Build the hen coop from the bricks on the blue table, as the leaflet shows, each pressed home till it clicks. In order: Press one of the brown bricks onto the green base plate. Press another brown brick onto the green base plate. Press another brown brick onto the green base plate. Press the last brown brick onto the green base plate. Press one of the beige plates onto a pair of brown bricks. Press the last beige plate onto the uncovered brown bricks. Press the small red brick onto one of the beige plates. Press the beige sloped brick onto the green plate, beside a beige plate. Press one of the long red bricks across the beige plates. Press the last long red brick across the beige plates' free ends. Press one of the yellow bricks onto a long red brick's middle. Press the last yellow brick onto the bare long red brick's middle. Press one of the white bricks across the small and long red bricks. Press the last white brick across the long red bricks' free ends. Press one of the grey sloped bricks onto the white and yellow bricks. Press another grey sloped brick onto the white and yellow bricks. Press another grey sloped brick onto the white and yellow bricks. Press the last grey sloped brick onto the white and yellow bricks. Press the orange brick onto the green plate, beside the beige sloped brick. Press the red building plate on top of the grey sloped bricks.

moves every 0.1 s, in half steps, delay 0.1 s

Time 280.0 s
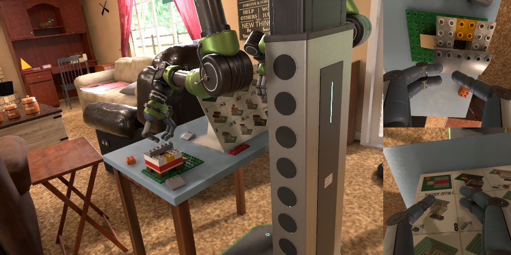C519 R576576553500600500423500436042t500470645i512530646m488529647e624517481 L462590483500600500422500437011t500514630i512486631m488486631e518526419

Lt500495500i500505500m500505500
Lt500495500i500505500m500505500
Lt500495500i500505500m500505500
Lt500499500i500501500m500501500
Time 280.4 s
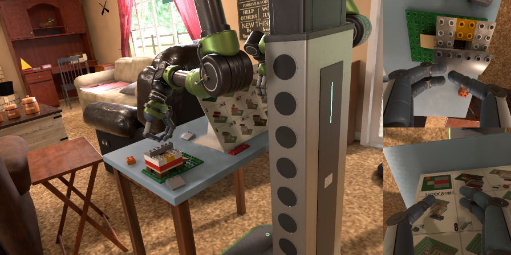C519 R576576553500600500423500436042t500470645i512530646m488529647e624517481 L462590483500600500422500437000t500508630i512492631m488492631e518526419

Lt500497498i500502499m500502499
L500510500t500495497i500504498m500504498
L501522499t500492495i500507497m500506497
L501530499i500506497
